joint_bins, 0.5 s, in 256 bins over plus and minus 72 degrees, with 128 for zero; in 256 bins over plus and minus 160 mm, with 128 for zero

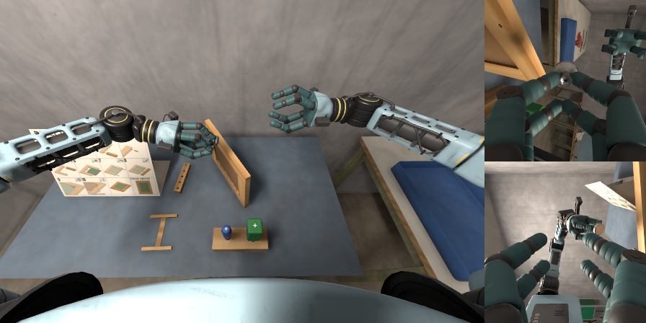R joints 75 60 -86 96 -3 54 -101, 488 -87 428, 0 100 0, 0 0 -100, 39, tips 19 -28 131, 19 28 131, -19 27 131, -19 -27 131. L joints 75 67 -89 108 -27 47 -83, 444 93 346, 0 -94 -34, 5 -34 94, 9, tips 19 13 130, 19 -12 131, -19 -9 129, -19 2 128. Torso joints 831. Base. Head 0 55. Camera 126 0 720, 57 0 -82, 0 -100 0

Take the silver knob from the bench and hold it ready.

128 128 128 128 128 128 128 89 128 128 128 128 128 128 128 128 128 128 128 128 120 101 141 118 148 115 113 0 128 128 128 128 128 128 128 128 128 128 128 128 128 128 128 128 128 128
